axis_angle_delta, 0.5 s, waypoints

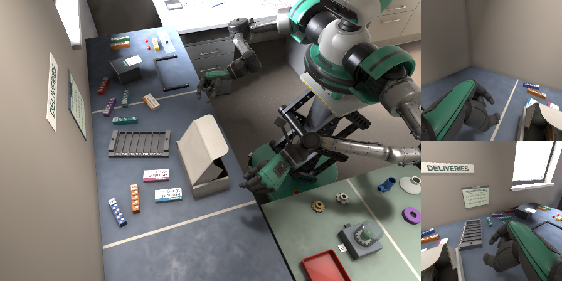R 576 -70 183, 56 32 -76, 65 -75 16, 12, tips 15 28 125, 15 66 126, 7 44 74, -10 40 66, -22 40 59. L 593 314 182, 54 -39 -75, -71 -68 -16, 11, tips 15 -28 124, 15 -65 126, 7 -44 73, -10 -41 66, -22 -39 59. Base. Camera 861 685 922, -24 -58 -78, -93 38 1

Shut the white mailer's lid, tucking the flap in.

right position: 0.0 0.0 0.0; gripper: 1.2; thumb: 0.0 0.0 0.0; index: 0.0 0.0 0.0; middle: 0.0 0.0 0.0; ring: 0.0 0.0 0.0; little: 0.0 0.0 0.0
left position: 0.0 -0.1 -0.1; rotation: -0.32 -0.08 0.95 0.1; gripper: 4.3; thumb: -0.1 2.3 0.2; index: 0.1 -2.5 0.2; middle: -0.2 -1.4 3.3; ring: -0.1 -0.4 2.7; little: 0.1 0.0 1.6
base: 0.0 0.0 0.0
